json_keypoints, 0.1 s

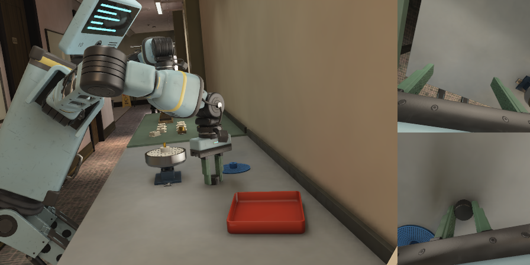R 454 -444 15, -1 -1 -100, -94 -34 1, 31. L 432 15 204, 0 0 -100, 0 -100 0, 110. Base. Camera 165 -1435 333, 25 95 -17, 96 -27 -9
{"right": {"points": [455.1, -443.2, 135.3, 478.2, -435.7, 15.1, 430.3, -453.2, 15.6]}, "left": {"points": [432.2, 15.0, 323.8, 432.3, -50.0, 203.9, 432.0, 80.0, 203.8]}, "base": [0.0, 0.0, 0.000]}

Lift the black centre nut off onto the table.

{"right": {"points": [455.1, -443.5, 131.2, 464.2, -441.6, 11.1, 443.7, -447.8, 11.3]}, "left": {"points": [432.2, 15.0, 323.7, 432.3, -50.1, 203.8, 432.0, 79.9, 203.7]}, "base": [0.1, -0.1, 0.000]}
